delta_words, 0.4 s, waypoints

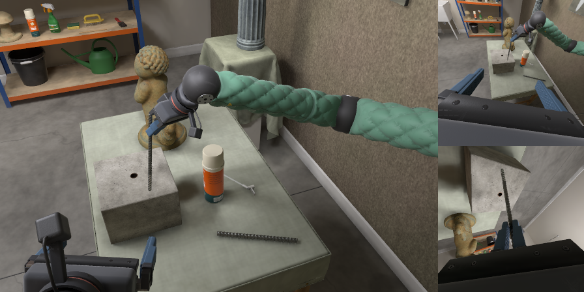R -178 581 792, -64 75 17, -55 -29 -78, 9. L -157 419 312, -5 45 89, 99 10 0, 110. Camera 925, -1 63 78, 100 1 0

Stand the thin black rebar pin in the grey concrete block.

R left 68 up 2 away 28 tipaway 17 ccw 12 tipright 2 close 9 L right 0 tipaway 0
